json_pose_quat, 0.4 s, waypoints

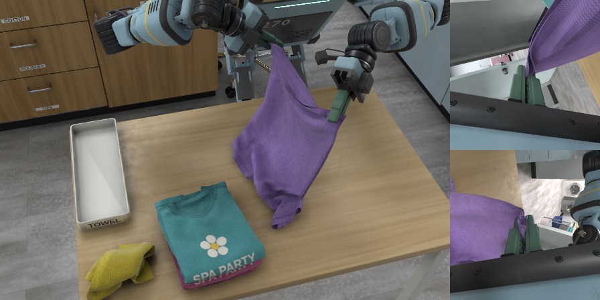R 421 -162 1089, 8 82 -57, -11 57 81, 5. L 697 -120 1090, 68 -59 -43, -9 51 -86, 3. Base. Camera 1364 -532 1828, -64 16 -75, 24 97 1
{"right": {"position": [0.421, -0.162, 1.089], "rotation": [0.062, -0.032, 0.884, 0.462], "gripper": 0.005}, "left": {"position": [0.697, -0.120, 1.090], "rotation": [0.297, -0.219, 0.816, -0.444], "gripper": 0.003}, "base": [0.000, 0.000, 0.000]}

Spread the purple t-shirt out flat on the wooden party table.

{"right": {"position": [0.419, -0.117, 1.054], "rotation": [0.048, -0.032, 0.894, 0.444], "gripper": 0.006}, "left": {"position": [0.698, -0.081, 1.054], "rotation": [0.298, -0.198, 0.844, -0.400], "gripper": 0.002}}
